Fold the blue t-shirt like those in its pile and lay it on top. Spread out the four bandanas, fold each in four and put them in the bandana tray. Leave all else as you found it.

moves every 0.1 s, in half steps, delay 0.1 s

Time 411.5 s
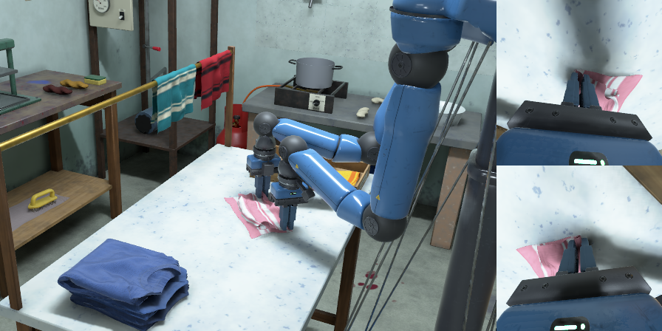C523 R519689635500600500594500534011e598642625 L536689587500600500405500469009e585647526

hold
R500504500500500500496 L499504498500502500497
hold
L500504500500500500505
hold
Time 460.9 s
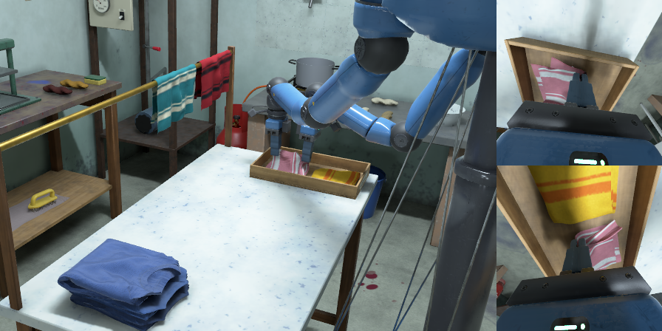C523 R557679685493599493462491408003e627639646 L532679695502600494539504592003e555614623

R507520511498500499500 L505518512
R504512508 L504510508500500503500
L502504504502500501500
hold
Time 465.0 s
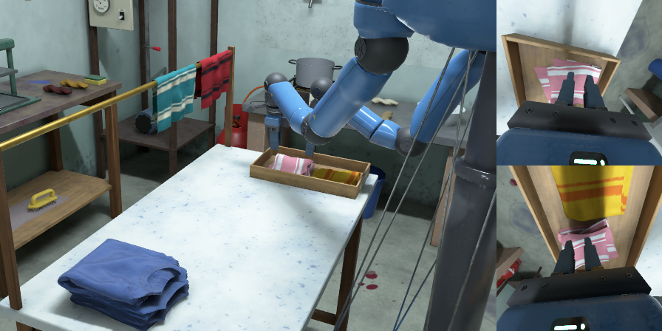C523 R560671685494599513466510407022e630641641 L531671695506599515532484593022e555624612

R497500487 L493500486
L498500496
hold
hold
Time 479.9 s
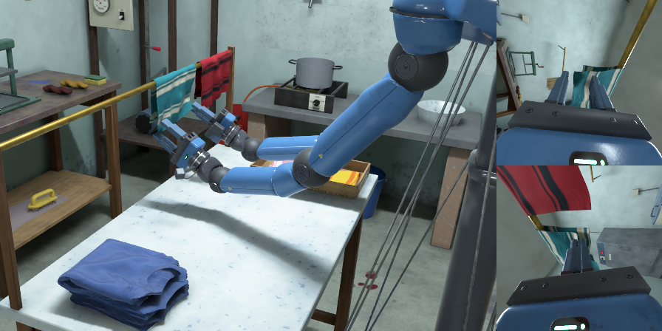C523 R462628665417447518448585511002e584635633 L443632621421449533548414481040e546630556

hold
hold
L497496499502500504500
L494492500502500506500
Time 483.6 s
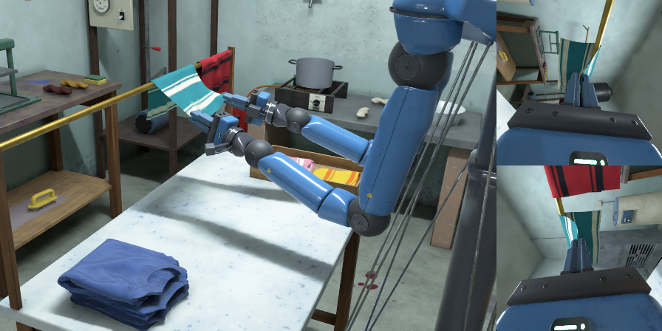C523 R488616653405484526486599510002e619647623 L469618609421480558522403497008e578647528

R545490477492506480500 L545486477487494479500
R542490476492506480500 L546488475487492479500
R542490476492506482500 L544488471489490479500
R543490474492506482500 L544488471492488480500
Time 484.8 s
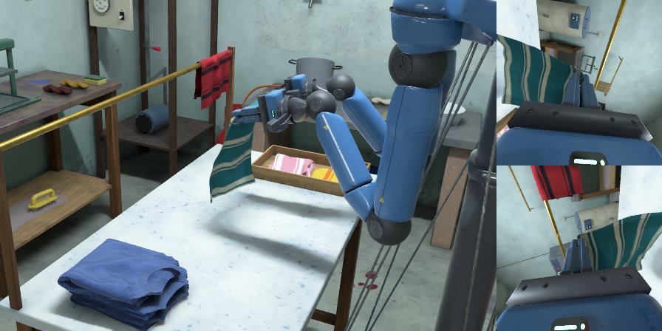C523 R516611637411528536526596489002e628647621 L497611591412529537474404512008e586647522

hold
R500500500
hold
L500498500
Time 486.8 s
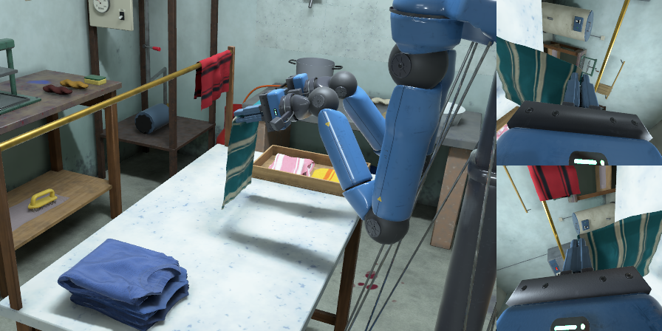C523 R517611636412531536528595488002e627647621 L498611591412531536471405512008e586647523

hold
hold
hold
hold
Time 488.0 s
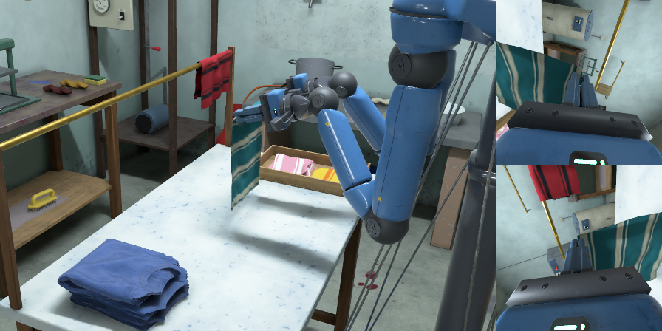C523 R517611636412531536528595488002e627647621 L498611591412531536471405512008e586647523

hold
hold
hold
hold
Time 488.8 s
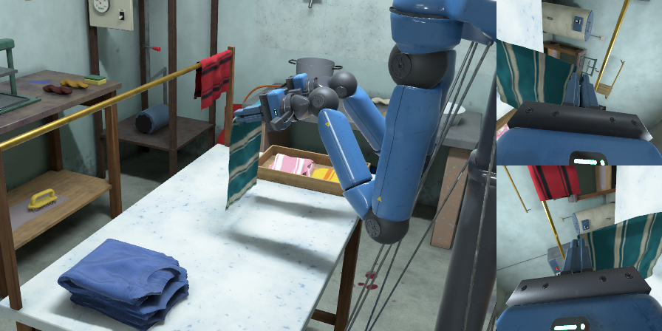C523 R517611636412531536528595488002e627647621 L498611591412531536471405512008e586647523

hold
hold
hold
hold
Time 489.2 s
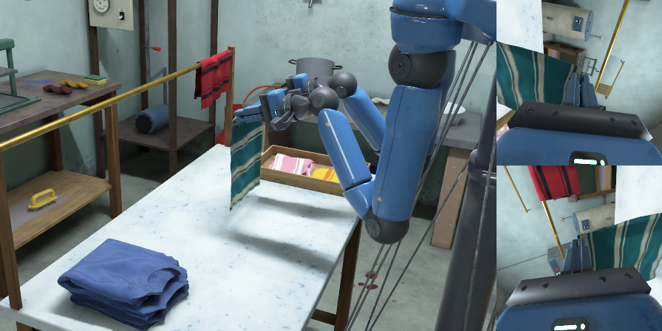C523 R517611636412531536528595488002e627647621 L498611591412531536471405512008e586647523

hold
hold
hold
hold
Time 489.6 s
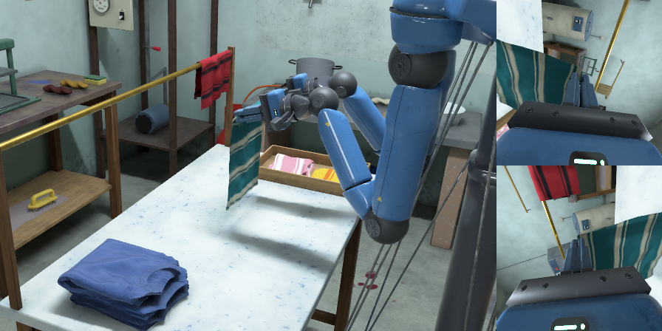C523 R517611636412531536528595488002e627647621 L498611591412531536471405512008e586647523

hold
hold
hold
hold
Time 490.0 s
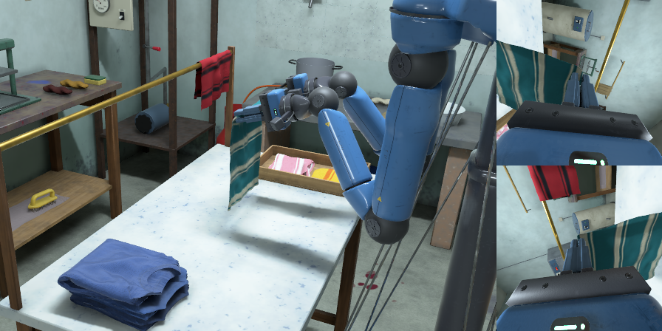C523 R517611636412531536528595488002e627647621 L498611591412531536471405512008e586647523

R493498503498500496500 L492498501499500498500
R483498507498500494500 L484498504498500494500
R472498511496500491500 L473498509496500491500
R465498514495500487500 L465498514495500489500
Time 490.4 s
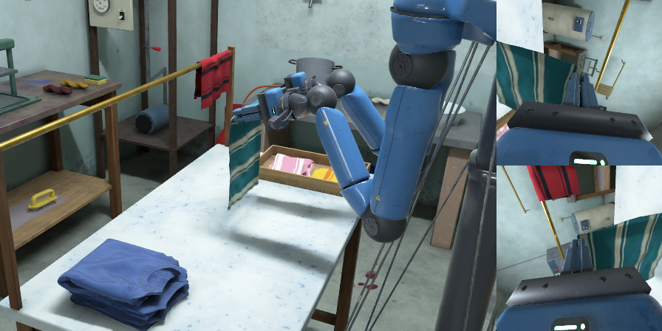C523 R515611637412533536530595488002e624647620 L497611591413533536470406512008e584647526

R458498519494500485500 L455498516495500487500
R453498522494500485500 L451496518494500485500
R453496522494500485500 L451494518493500483500
R455494521493500483500 L453494517493500483500
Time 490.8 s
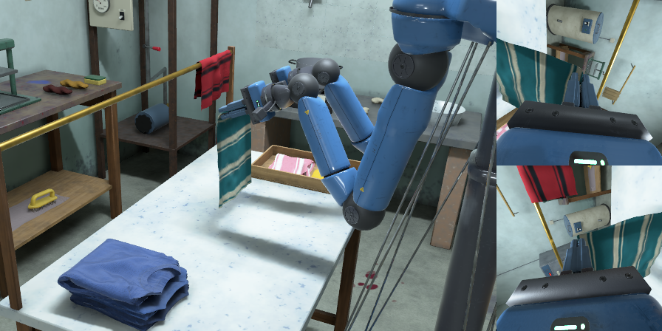C523 R506611641416543534540590484002e608645621 L487610594416543534460410516008e573645536

R458494519494500485500 L457496516494500485500
R464496517495500487500 L464496513495500489500
R474498511496500491500 L473496509496500491500
R486498508498500494500 L483498505497500493500
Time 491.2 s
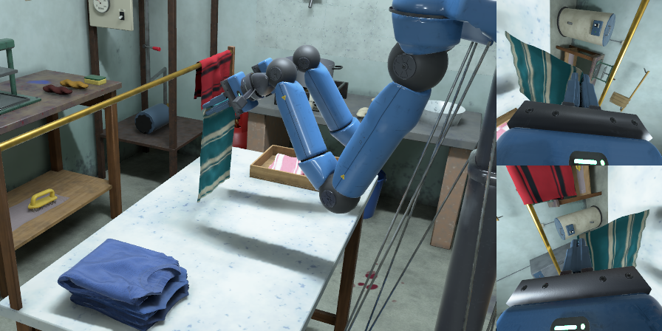C523 R496610646422554532550584480002e593640623 L477609598422553532451415520008e561640545

R498504501498500496500 L498504501498500496500
R509512496498500496500 L511512495498500496500
R520522492498500494500 L520522492498500496500
R528528489498500494500 L528528489498500496500
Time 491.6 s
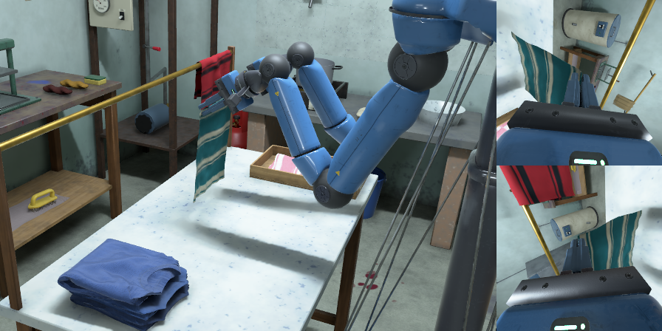C523 R495611646424557531553582478002e591639624 L476611598424558531447418522008e558639547

R535534486498500494500 L535534486498500494500
R541536483498500494500 L541536483498500494500
R543538482498500494500 L541538483498500494500
R541538483498500494500 L541540483498500494500
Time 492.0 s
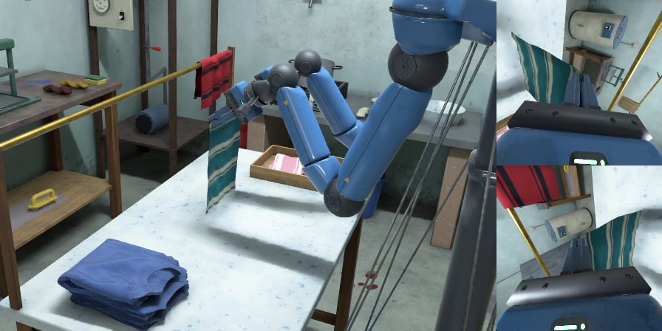C523 R503618643426561530556580477002e599643623 L483618595426561530444421523008e565642542

R539540484498500494500 L539540484498500494500
R537542485498502494500 L537542485498500494500
R536544487498502494500 L535544486498498494500
R537544485498500494500 L537544485498498494500
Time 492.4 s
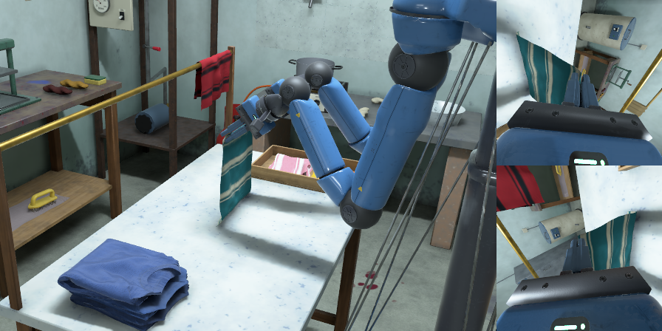C523 R512629639429564529559577475002e614646621 L493629591429565529440424525008e576646532

R537544485498498494500 L537542485498500494500
R537544485497500493500 L537542485498500494500
R537544485498500494500 L537544485498500494500
R537544485498500494500 L535544486498500494500
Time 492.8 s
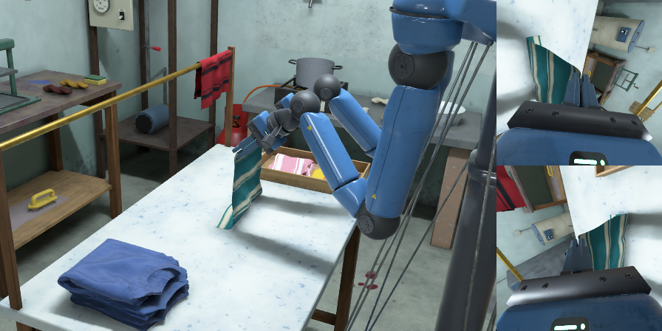C523 R520638636432568528562574474002e623647621 L500637588432568527437426526008e583647526

R535544486498500494500 L535544486498500496500
R535544486498500494500 L537544485498500496500
R537544485498500494500 L537544485498502494500
R538544487498500494500 L535544486498500494500
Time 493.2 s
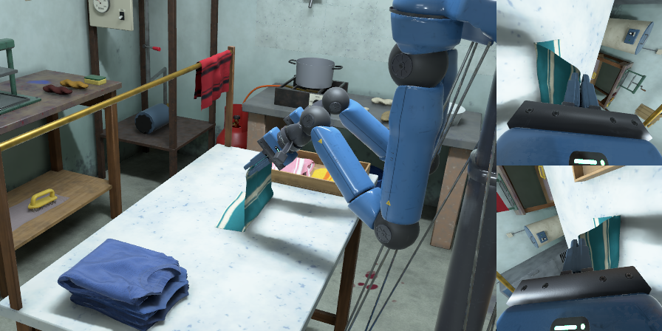C523 R528648633434570527565571473002e635647621 L508647585434570526435429527008e591647517

R537544485497500493500 L537544485497500493500
R537544485497500493500 L537544485497500493500
R537542485497500493500 L537544485497500493500
R539542484497500493500 L537542485497500493500
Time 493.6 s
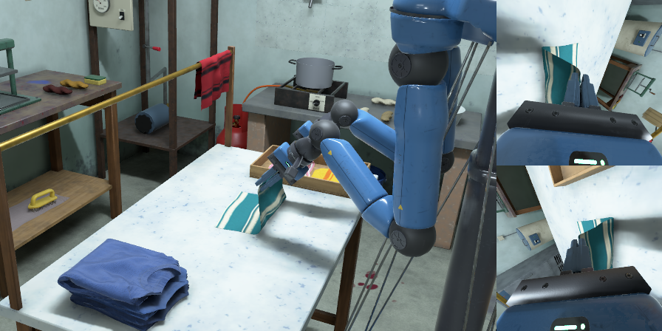C523 R536657629438574525568567472002e645646623 L517657582438574525432433528008e597646508

R537544485497500493500 L537542485497500493500
R537544485496500491500 L539542484497500493500
R540542486496500491500 L539542484498500490500
R539540484496498491500 L539542484498500490500
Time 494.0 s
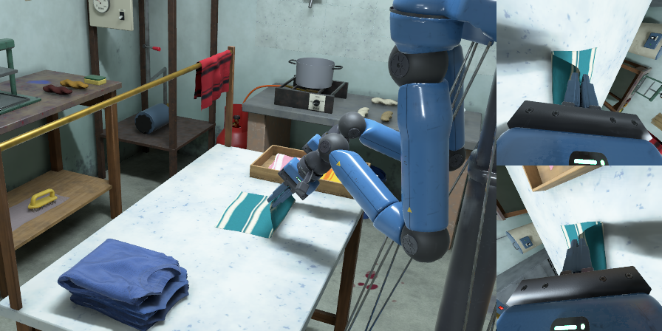C523 R544667626442578524572562470002e654644625 L525667578442578523428437530008e601644500

R541540483495500489500 L539540484495500489500
R541540483495500487500 L541538483495500489500
R541538483495500487500 L541538483495500489500
R543536482495500487500 L543538482495500487500
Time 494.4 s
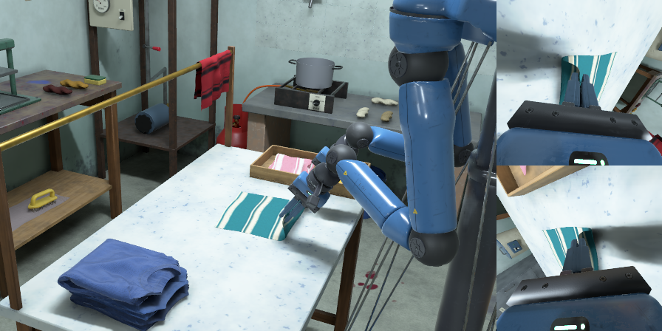C523 R553676622449583521577556468002e660641628 L534676575448583521423444531007e603642494

R545534484495500487500 L544534482494500485500
R546530481494500485500 L546528481494500485500
R544524482494500485500 L543522484495500487500
R539516484495500489500 L537518485495500489500
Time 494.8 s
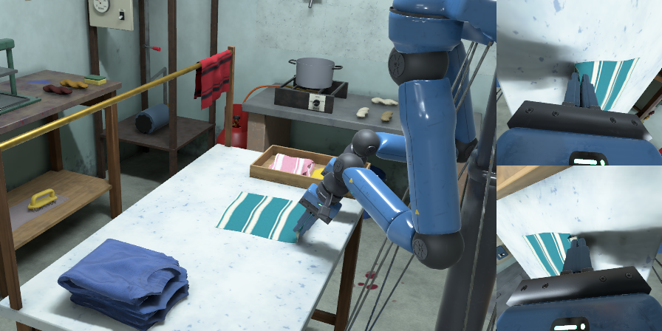C523 R563684618457589518582546466002e664639632 L544684571457589517418454534007e603640489

R530510488496500491500 L530512488496500491500
R520506492497500493500 L522506491497500493500
R511504495 L511502495
hold
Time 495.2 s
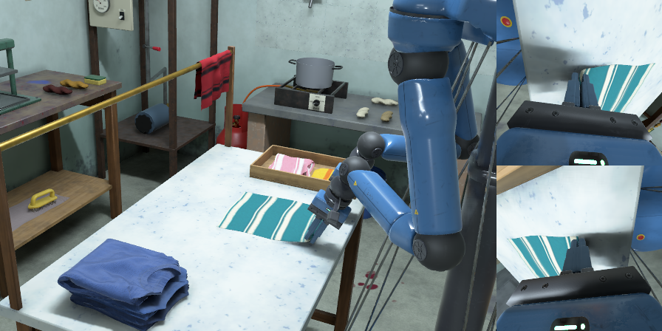C523 R570687615464592515585539465002e666638635 L551687568464592514415461535007e602639485

hold
hold
hold
R500500500499500498512 L500500500499500498507
R500500500498500496522 L500500500498500496517
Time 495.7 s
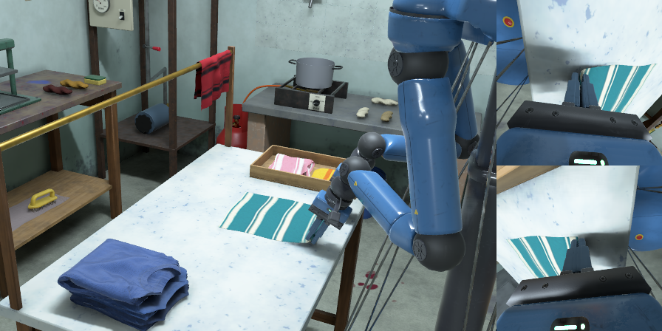C523 R571687615464592515585539465002e666638635 L551687568464592514415461535007e602639485

R502498499498500494500 L502498499498500494500
R506498498497500493514 L506498498497500493513
R509498496495500489500 L511498495496500491500
R513498495495500487500 L515498494495500487500
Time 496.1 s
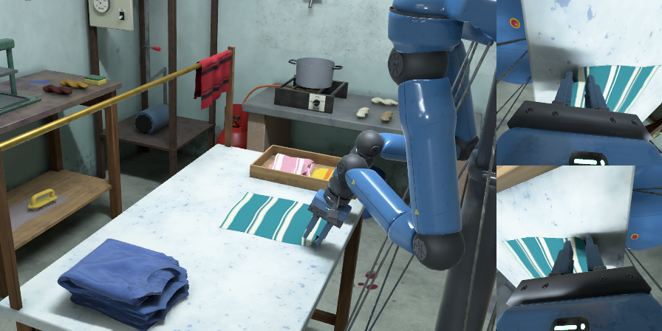C523 R572687615469594513587534464026e665639634 L552687567469594512413466536026e602639487

R518500491494500485500 L518500492494500485500
R524500490494500485500 L522500491494500485500
R524498490494500485500 L524498490494500485500
R524496490495500487500 L524498490494500485500
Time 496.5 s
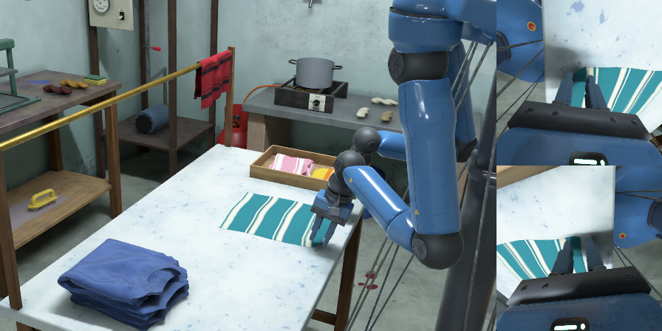C523 R576687613479597508590522463026e664640632 L556686565479597508410478537026e603640489

R518494492496500491500 L524496490495500487500
R511494495498500494500 L522496491495500489500
R504496498 L513498495497500493500
hold
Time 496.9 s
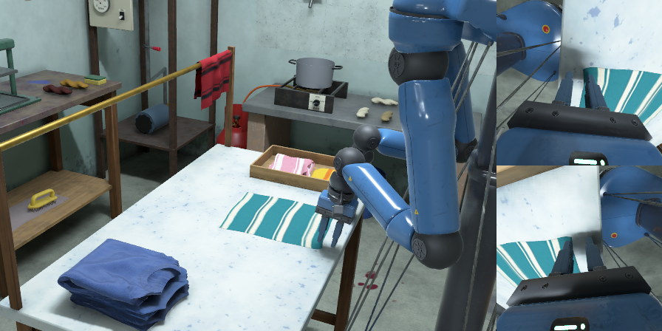C523 R579686612485599506591516462026e663640632 L561686563488599504408487538026e603640490

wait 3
R500498500
L500502500
hold
R500500500
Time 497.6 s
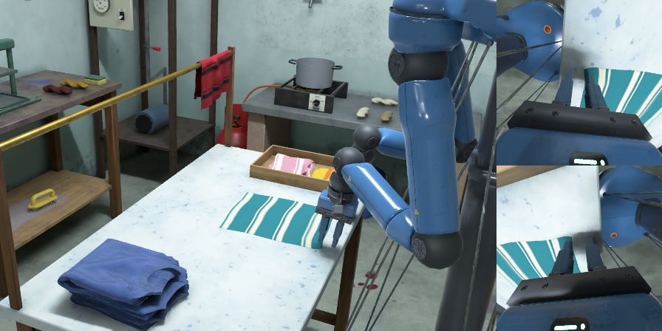C523 R579685612485599506591516462026e663640632 L561686563489599504408488538026e603641490

hold
hold
R502492499498500496505 L498490501500500500505
R504482500498500494511 L496480500500500500511
R501476502498500494500 L490474502
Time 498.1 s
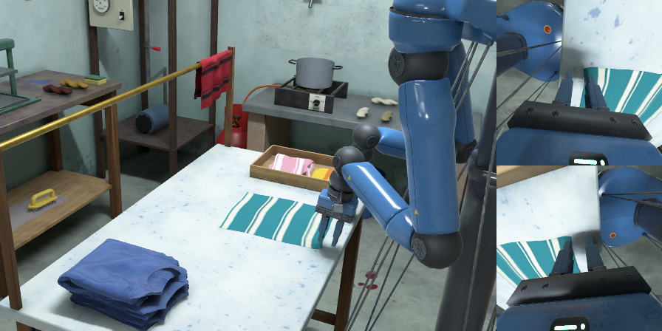C523 R579684612487599505591514462026e663640631 L561684563489599504408488538026e603641490

R493474505498500494517 L483472505500500500517
R474474511498498494500 L472474510499498498500
R457476516498496494504 L459476515498498496504
R442482522498496496500 L449480517498496494500
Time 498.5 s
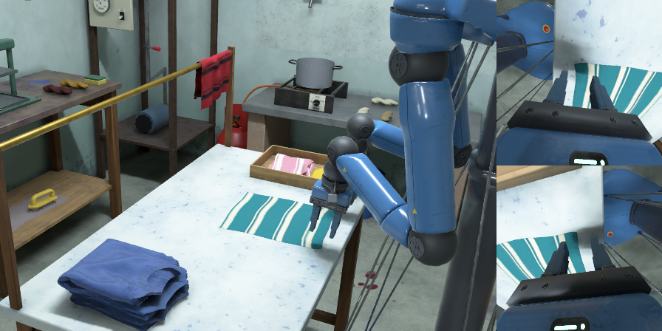C523 R576678613491600503592510463047e658642627 L556679565490599504408489537047e602642496

R435486527500496496500 L445486518497496493500
R439492525500496496500 L447494518498496494500
R445500523498498496503 L451500518498496496503
R447506520498498496500 L453506517498498496500
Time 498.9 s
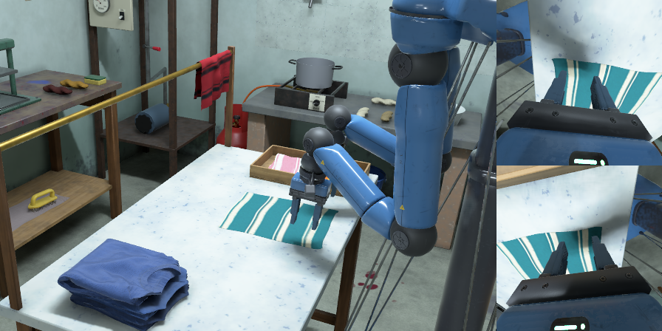C523 R562676619494600502594506466050e642646622 L544676569494600502406494534050e597646510

R447510520498498496500 L453510517498498496500
R448514521498498496500 L451512518498498496500
R448514521500498496500 L451514518498498496500
R453516517500498496500 L457516516498498496500
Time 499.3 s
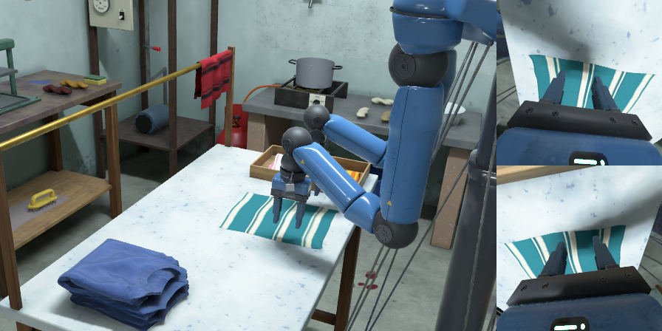C523 R551679624498600500594502467050e629647621 L533679573498600501406498533050e590647519

R460518514499498498500 L462518513499498498500
R470514510499498498500 L472516510499498498500
R481510506 L483510505
R491506504 L491504504
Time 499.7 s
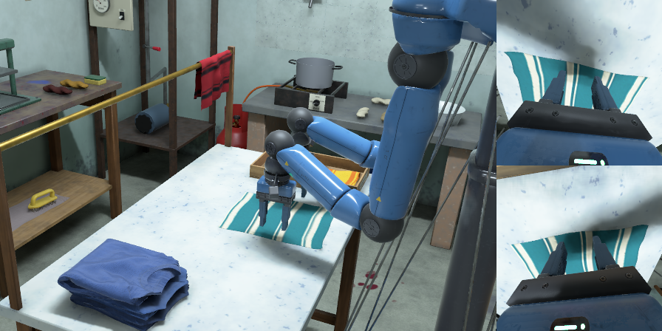C523 R542682627500600500595500469050e619647621 L526683576500600500405500532050e583647525

hold
hold
L502500499
hold
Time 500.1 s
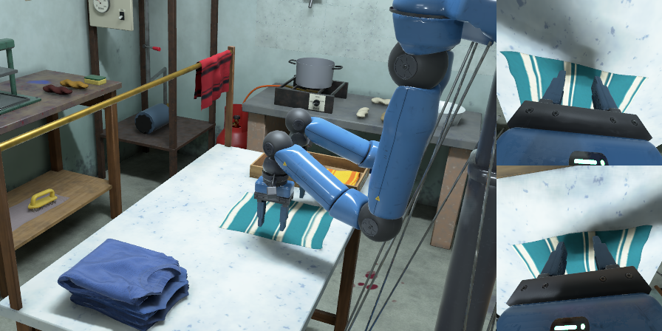C523 R542683627500600500595500469050e618647622 L525683576500600500405500532050e582647525

hold
R498502501500502500500 L498502501
R496504502 L496504500
R496508502500504500500 L494508500500498500500
R494510500500506500500 L494510500
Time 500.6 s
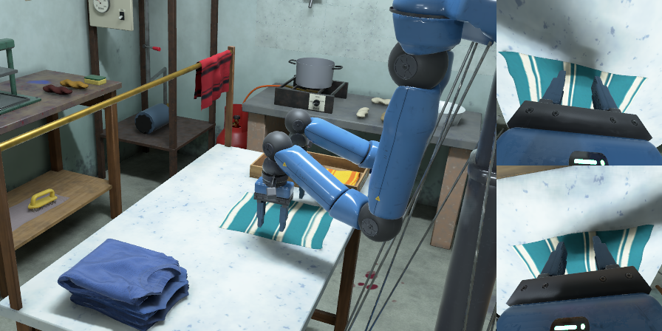C523 R541683627500600500595500468050e618647622 L525684576500600500405500532050e582647525

R494512500 L494512500500498500500
R494514502500504500500 L494514500
R498514501 L496514500
R500514500 L498514501
